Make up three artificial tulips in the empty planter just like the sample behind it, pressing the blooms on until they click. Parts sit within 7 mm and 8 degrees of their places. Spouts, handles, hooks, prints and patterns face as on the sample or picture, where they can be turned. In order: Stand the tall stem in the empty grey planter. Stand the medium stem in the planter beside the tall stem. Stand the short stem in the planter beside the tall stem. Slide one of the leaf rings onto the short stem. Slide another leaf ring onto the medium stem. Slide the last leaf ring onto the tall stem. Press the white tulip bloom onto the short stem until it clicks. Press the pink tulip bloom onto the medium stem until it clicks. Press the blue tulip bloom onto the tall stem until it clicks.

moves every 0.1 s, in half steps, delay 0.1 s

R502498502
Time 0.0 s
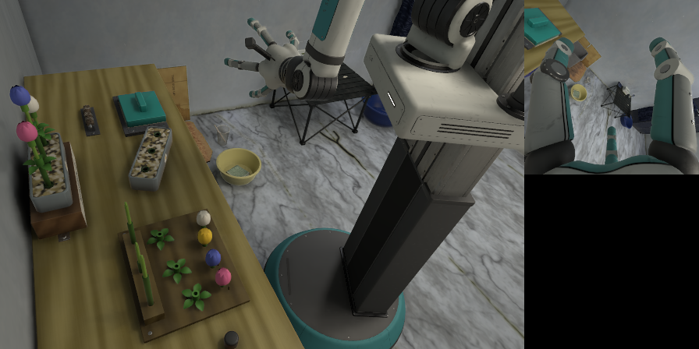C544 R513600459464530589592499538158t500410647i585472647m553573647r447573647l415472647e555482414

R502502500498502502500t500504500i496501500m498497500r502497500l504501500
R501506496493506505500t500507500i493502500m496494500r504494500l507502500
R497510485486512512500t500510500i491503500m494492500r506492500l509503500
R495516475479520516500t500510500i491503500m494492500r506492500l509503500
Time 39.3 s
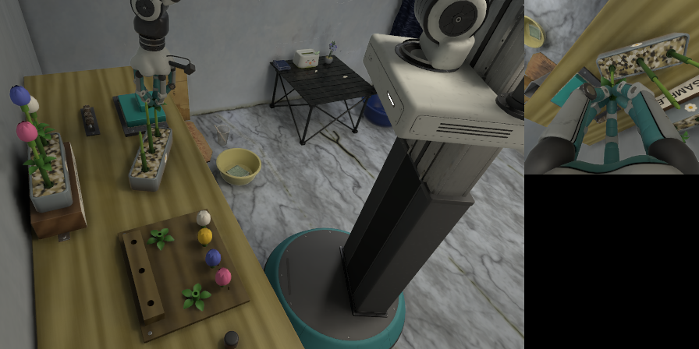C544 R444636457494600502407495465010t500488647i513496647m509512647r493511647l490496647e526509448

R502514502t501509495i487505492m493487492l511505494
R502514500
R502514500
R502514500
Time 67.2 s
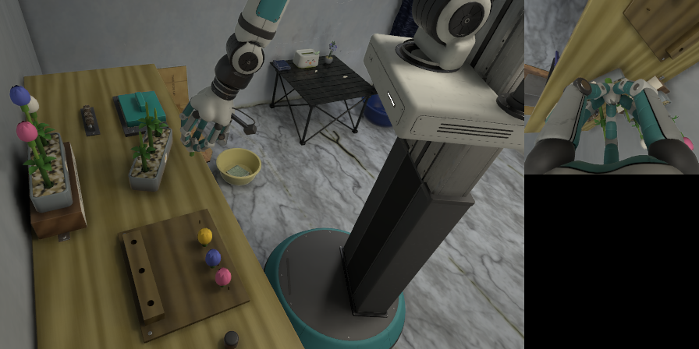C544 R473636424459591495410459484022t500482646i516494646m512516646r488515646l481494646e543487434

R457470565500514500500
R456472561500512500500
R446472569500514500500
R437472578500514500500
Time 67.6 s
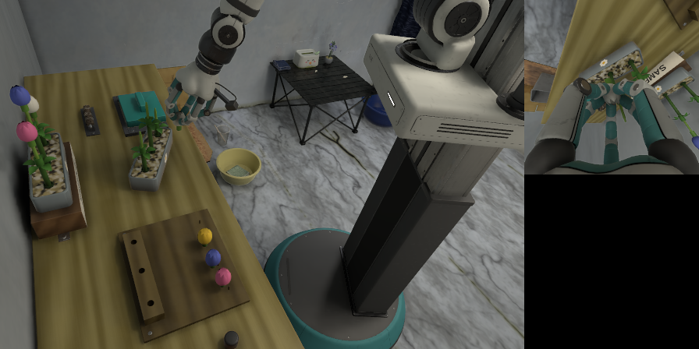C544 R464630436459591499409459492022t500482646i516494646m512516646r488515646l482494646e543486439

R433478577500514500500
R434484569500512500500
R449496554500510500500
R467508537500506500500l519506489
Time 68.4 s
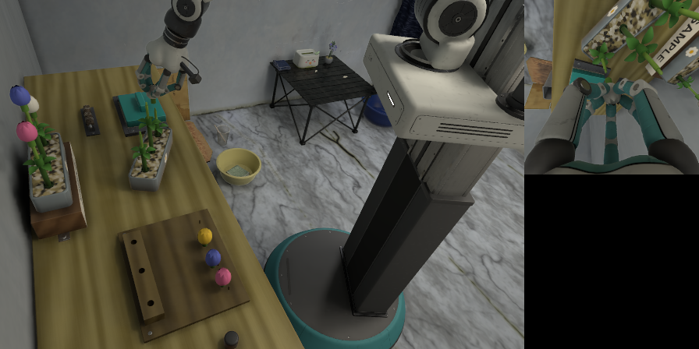C544 R444628457460592504408460504023t500482646i517494647m512516646r488515647l481494646e536494448

Ri478508486r516482486
hold
R502498500
R503504496501500496500
R505510495503502492500
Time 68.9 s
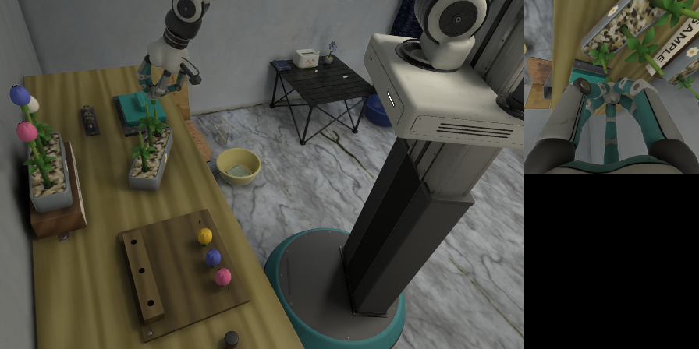C544 R444628457460592504408460504023t500482646i518494647m512517646r487516647l481494646e536494448

R504512499
R502510500500500498500t499516491i477508485m485481486r517481485l519506489
R502510502
R502512502
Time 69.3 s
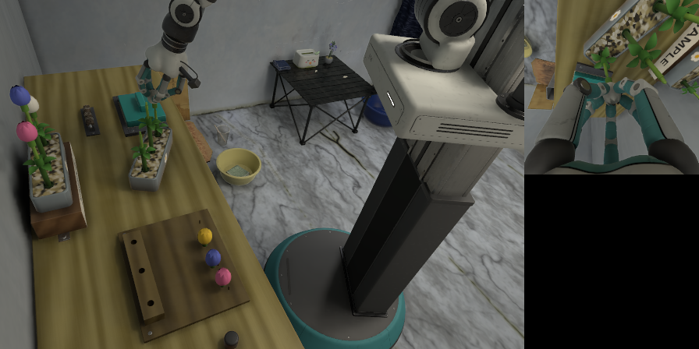C544 R445631457464593505407464504024t500482646i518494647m512517646r487516647l481494646e534496447

R502512500
R502512500
hold
hold
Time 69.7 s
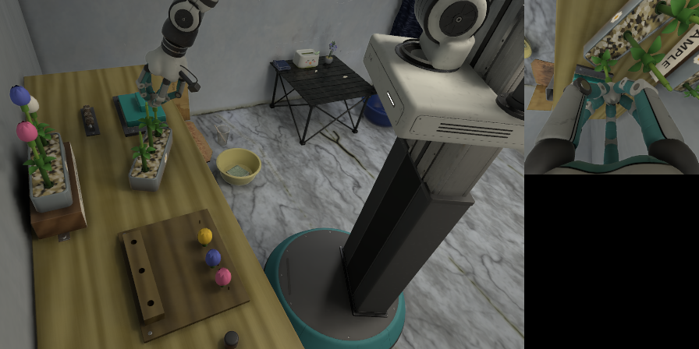C544 R445634457464593505407464504024t500482646i518494647m512517646r487516647l481494646e533498447

Rt499516491r518481485l518505490
hold
R502500500
R502506500t499516491i476509484r518481484
R502514502
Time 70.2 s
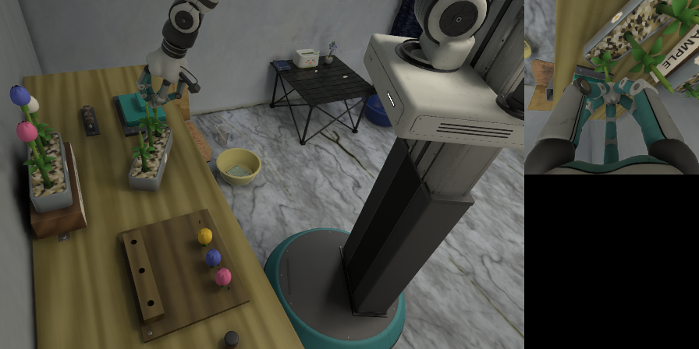C544 R445634457464593505407464504024t500482646i518494647m511517646r487516647l481494646e533498447

R504518503t499516491
R504524501
R506530501
R506536501i477507486m487480486r516480486l521506487
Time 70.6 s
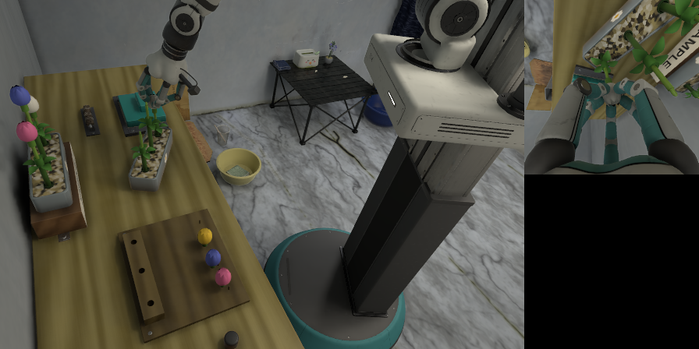C544 R444635457462592506408462504024t500483646i518495647m511518646r486517647l481495646e532499447

R506536501
hold
hold
R508516501t500507497i488503494m493488494r509488494l511502495
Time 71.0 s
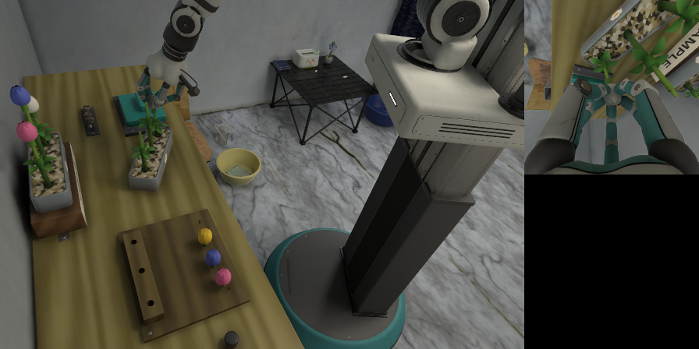C544 R444635457461592506408461504025t500484645i518496646m511519647r486518647l481496645e532499447

R508498501t500499500i499500500m500499500r500499500l500500501
R504496501i501500500m500501500r500501500l499500500
Rt500500499
Rt500500499i500500499m500500499r500500499l500500499
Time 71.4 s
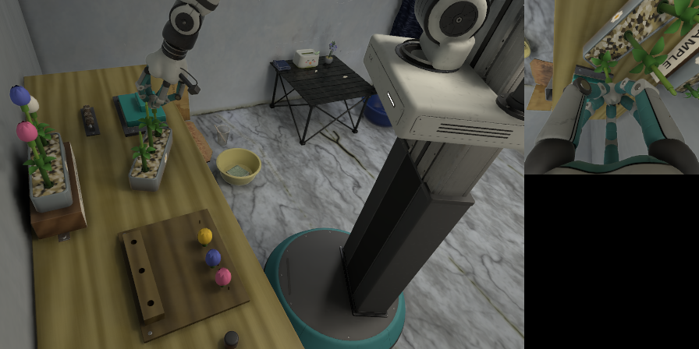C544 R444635457463593505407463504028t500482646i520495647m512520647r485519648l479495647e533498447

Rt500499499i500500499m500500499r500500499l499500499
Rt500495500i504498499m503503499r497503499l496498499
Rt500490501i510496500m506506500r495507500l491496500
Rt500487502i513495500m508508500r493510500l489495501
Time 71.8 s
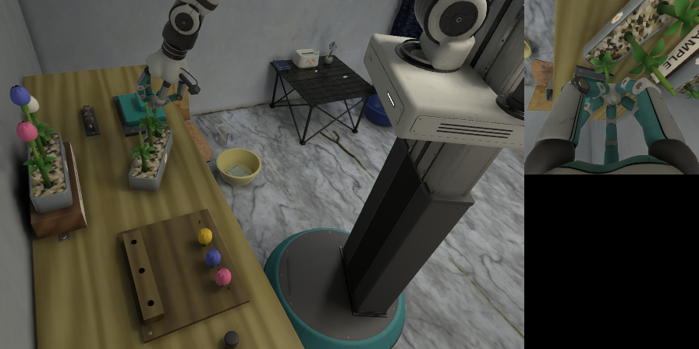C544 R445635457464593505407463504031t500480645i521495646m513521646r485520647l478495646e533498447

Rt500489501i510496500m506506500r496506500
Rm503502500r499503500l496498501
Rt500497500i502499500l499499500
Rr501500500
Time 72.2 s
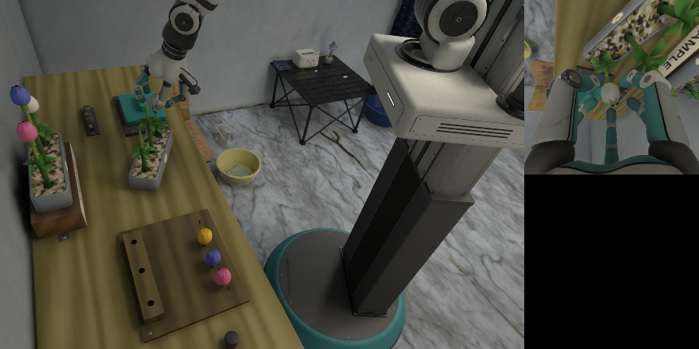C544 R445635457464593505407464504052t500467646i532490646m520528646r479528647l468490646e533498447

R504486501
R504472501
R523464488502494500500
R549468468502488500500
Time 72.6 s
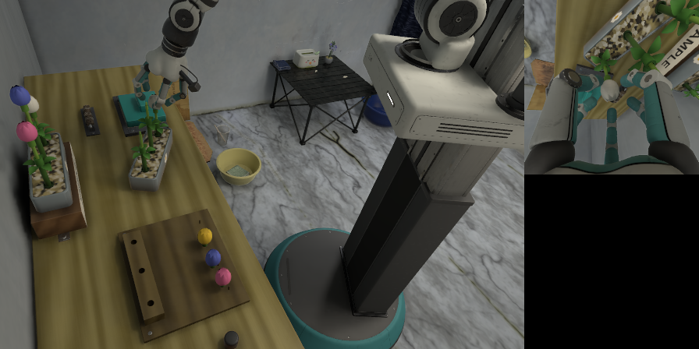C544 R445631456464593505407463503053t500466646i533490646m520528646r480528647l468490646e536494447

R565476445504480501500
R574490430504474501500
R572502420504468501500
R565508414506466501500
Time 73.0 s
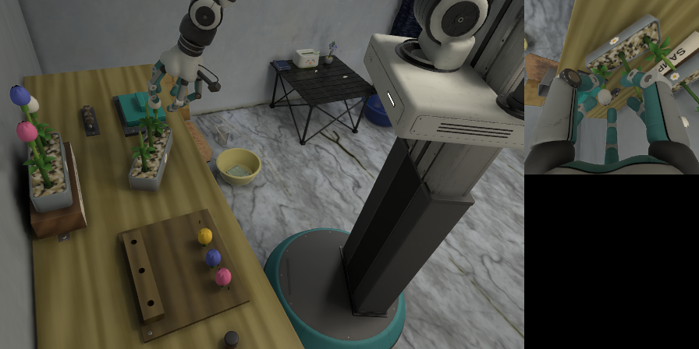C544 R459627443462593502408463487053t500466646i533490646m520528646r480528647l468490646e543486440

R559512413506464501500
R553512412506464501500
R547514413504464501500
R543514412506464503500
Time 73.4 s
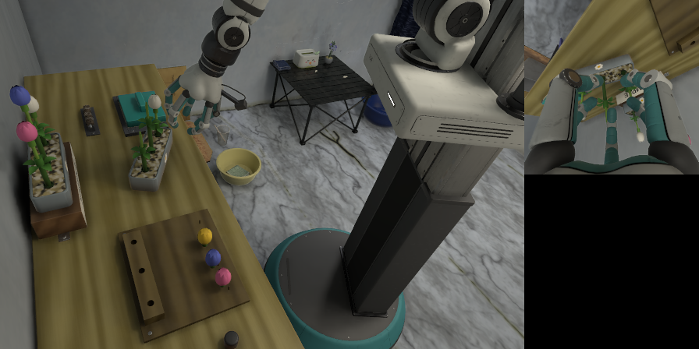C544 R471630424462592496416463461053t500466646i533490646m520528646r480528647l468490646e546484432

R540518414506462503500
R540518414506462503500
R538520414506464503500
R536520415506464503500
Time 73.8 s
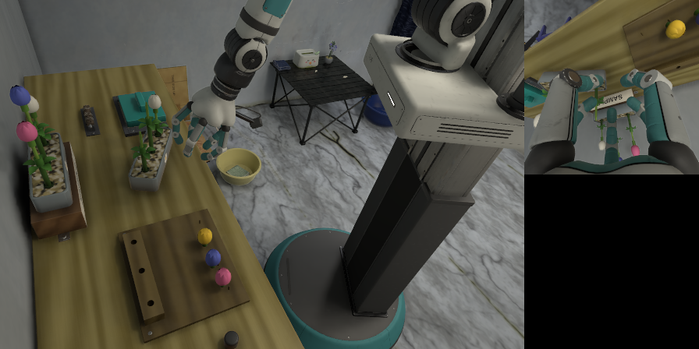C544 R478633407462592490429464440053t500466646i533490646m520528646r480528647l468490646e547485426

R536520415506464503500
R536518415505464505500
R536520415505464505500
R534522413505464505500
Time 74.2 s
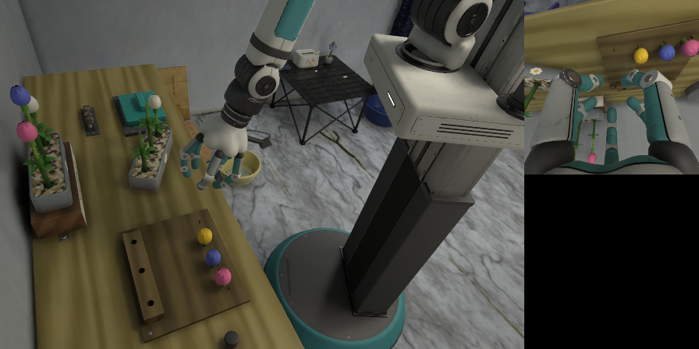C544 R486639386463591483452466419053t500466646i533490646m520528646r480528647l468490646e547489413

R535524411505462505500
R537526409505462505500
R537526409503464505500
R539528410503466505500
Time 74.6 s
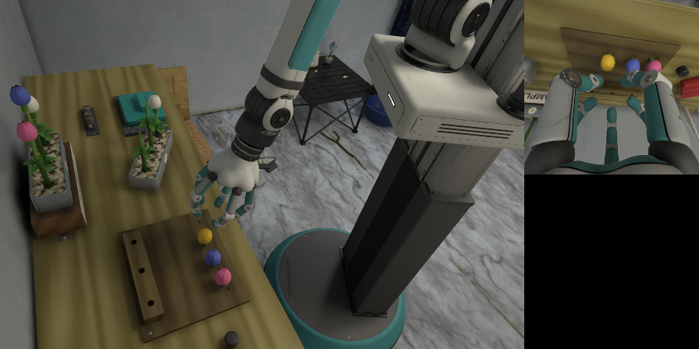C544 R493644368465591478475468408053t500466646i533490646m520528646r480528647l468490646e548493404

R535526421501472504500
R528524438502478502500
R519518461500486502500
R512512480500492502500
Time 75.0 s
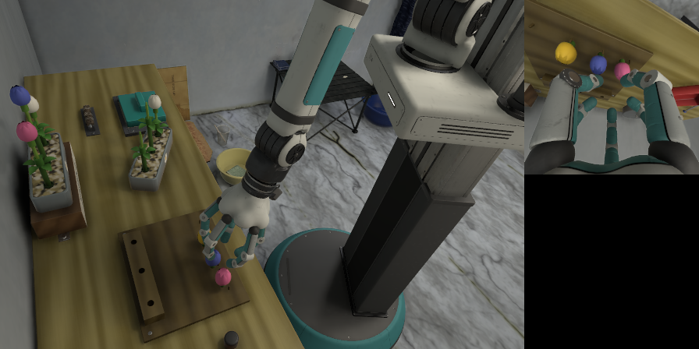C544 R500651349468591473498470405053t500466646i533490646m520528646r480528647l468490646e549500392

R505506493500496500500
hold
hold
hold
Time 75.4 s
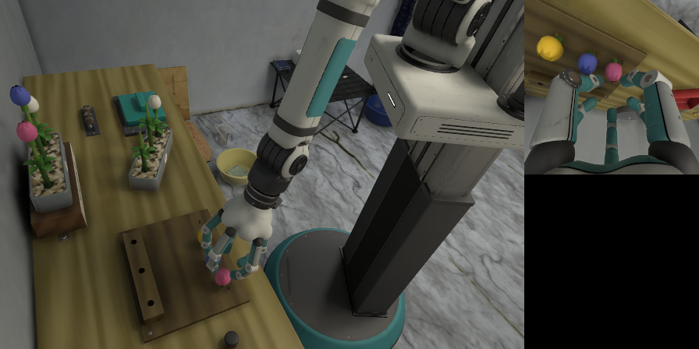C544 R501652347469591472500471404053t500466646i533490646m520528646r480528647l468490646e549501391

hold
R502510502t500502500i498500500m498498500r501498500l502500500
R502524502t500505500i496501500m497496500r503496500l504501500
R501540504
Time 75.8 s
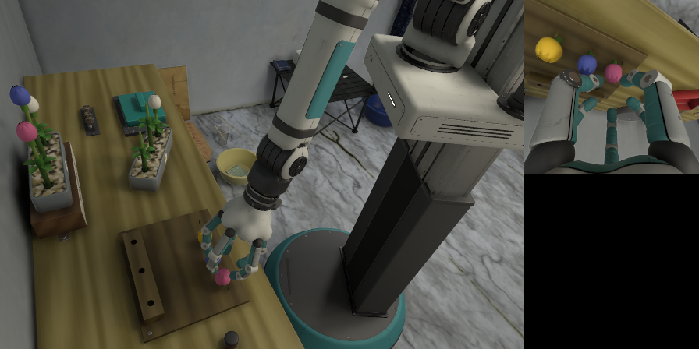C544 R501655347469591472500470404049t500468646i531490646m519526647r481527647l469490646e548503390

R501548504t500505500i496501500m497496500r503496500l504501500
R501540504t500505500i496501500m497496500r503496500l504501500
R502524502498500502500i496501500m497496500r503496500l504501500
R504510503t500505500i496501500m497496500r503496500l504502500
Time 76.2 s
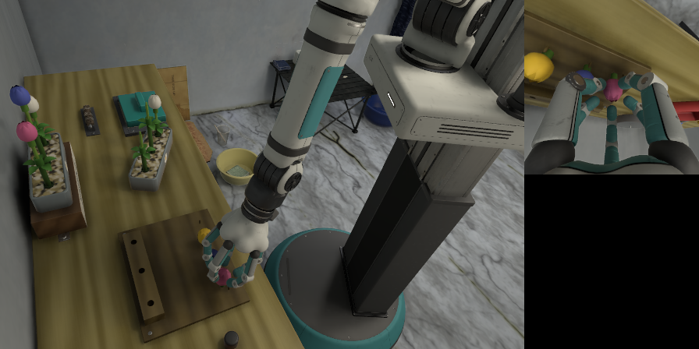C544 R501663348469591472500470405039t500474646i527491646m516522647r484523647l473491646e545509388

Rt500505500i496501500m497496500r503496500l504502500
Ri496501500m497496500r503496500l504502500
Rt500505500i496501500m497496500r503495500l505501500
Rt500501500i496501500m498498500r503495500l505501500
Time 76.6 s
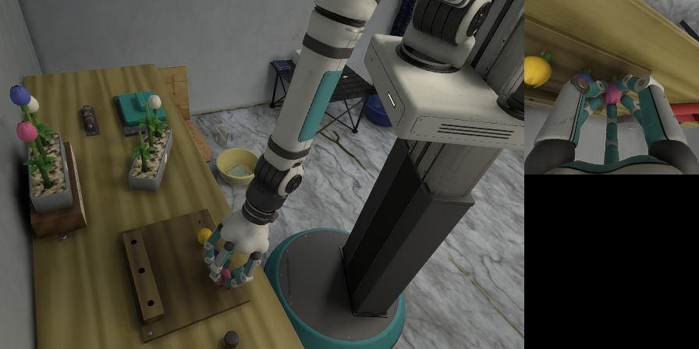C544 R501664348468590471500470405028t500479647i522493646m513518647r487518647l478493647e545511388

Rt500499500i496502500m500500499r500499499l505501500
Ri495502500m500500499r500500499l500500499
Rt500506498i495502498m495494497r505494497l505502497
Rt500512495i487504493m490487493r510486492l514505492
Rt500513494i485505491m489485491r512484490l517505491
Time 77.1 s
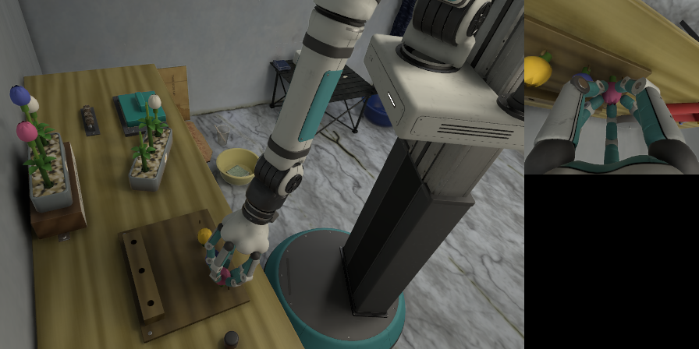C544 R501664348468590471500470405027t500479647i520494647m513518647r487518647l480494647e545510388

hold
hold
R502488502r510486491
R500476502m491488492
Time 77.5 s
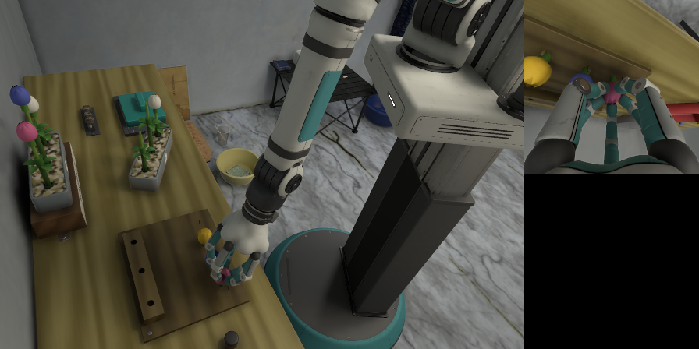C544 R501664348468590471500470405022t500481646i519494646m511515646r489516647l481494646e545510388

R497458506500502500500
R494444513500504500500
R483432527500508500500
R467426545500512498500
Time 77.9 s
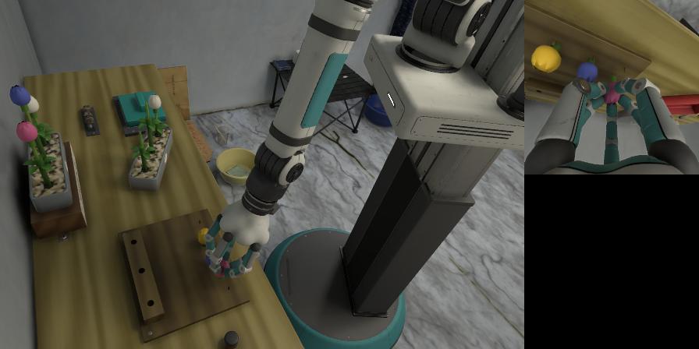C544 R500656349468590472499470405022t500481646i519494646m511514646r489516647l482494646e547504391

R457428559500516498500
R451436568502518500500t500511494i485505491m491488492r511485490l515506491
R446444573502518500500
R443450575500518500500t500513493i482505489m490486490r512483488l517507490
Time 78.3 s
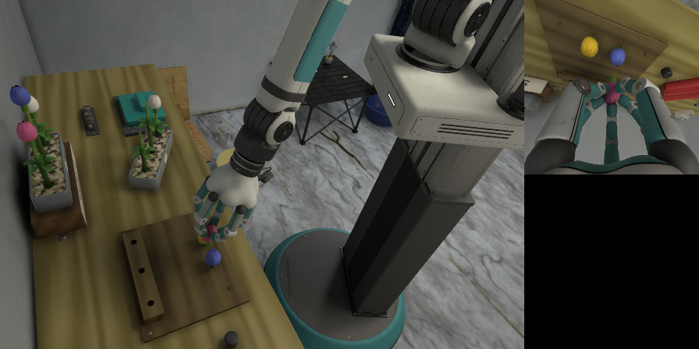C544 R489639362465591476486470406022t500481646i519494646m511514646r489516647l482494646e549491405

R443456579500520500500t500510495i486504492m491489492r509485491l514505492
R440460580500520500500
R440462582500520500500
R440464584500520500500
